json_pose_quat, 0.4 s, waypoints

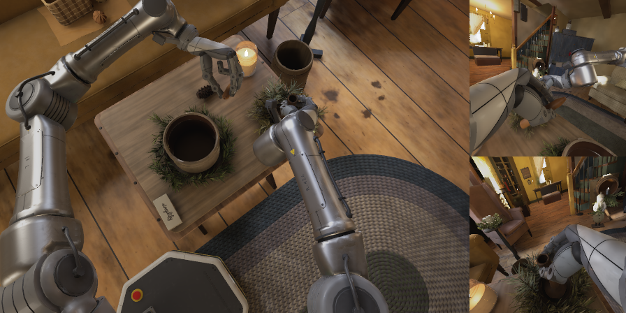R 725 341 805, 36 67 -65, 88 -47 0, 22, tips 15 30 134, 26 68 136, 7 68 135, -11 46 60. L 564 442 885, -20 -73 -65, -83 47 -28, 13, tips 16 -32 134, 25 -61 136, 7 -62 135, -11 -46 60. Camera 348 134 1498, 19 24 -95, 81 -59 2
{"right": {"position": [0.725, 0.341, 0.805], "rotation": [0.217, -0.778, -0.467, -0.361], "gripper": 0.022, "thumb": [0.015, 0.030, 0.134], "index": [0.026, 0.068, 0.136], "middle": [0.007, 0.068, 0.135], "ring": [-0.011, 0.046, 0.060]}, "left": {"position": [0.564, 0.442, 0.885], "rotation": [0.277, 0.407, -0.813, 0.311], "gripper": 0.013, "thumb": [0.016, -0.032, 0.134], "index": [0.025, -0.061, 0.136], "middle": [0.007, -0.062, 0.135], "ring": [-0.011, -0.046, 0.060]}}

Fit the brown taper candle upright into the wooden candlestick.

{"right": {"rotation": [0.217, -0.777, -0.467, -0.362], "gripper": 0.007, "thumb": [0.017, 0.054, 0.126], "index": [0.024, 0.053, 0.131], "middle": [0.006, 0.060, 0.132]}, "left": {"position": [0.643, 0.393, 0.913], "rotation": [0.368, 0.462, -0.723, 0.359], "gripper": 0.000, "thumb": [0.018, -0.057, 0.125], "index": [0.023, -0.049, 0.131], "middle": [0.006, -0.050, 0.130]}}
